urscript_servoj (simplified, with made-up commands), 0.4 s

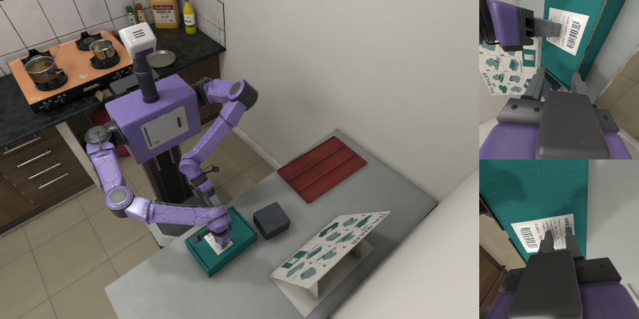R joints 84 16 91 64 -62 -105 -10, 599 -63 93, 1 0 -100, 100 4 1, 26. L joints 122 7 56 117 -96 -82 57, 488 -3 148, 73 5 -69, -69 -4 -73, 53. Torso joints 753. Base. Camera 1020 -285 1215, -50 37 -78, 61 79 -1
right: servoj([1.4724, 0.2710, 1.5860, 1.1216, -1.0762, -1.8310, -0.1800])
right: rq_move(184)
left: servoj([2.1337, 0.1228, 0.9750, 2.0499, -1.6809, -1.4343, 0.9923])
left: rq_move(111)
set_torso([0.753])
set_base([0.000, 0.000, 0.0000])

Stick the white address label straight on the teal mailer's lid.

right: servoj([1.4950, 0.4004, 1.5633, 1.3959, -1.0466, -1.8395, -0.0308])
left: servoj([2.2086, 0.6318, 0.9550, 2.1618, -1.5564, -1.1855, 0.4169])
left: rq_move(65)
set_base([0.000, 0.000, -0.0001])
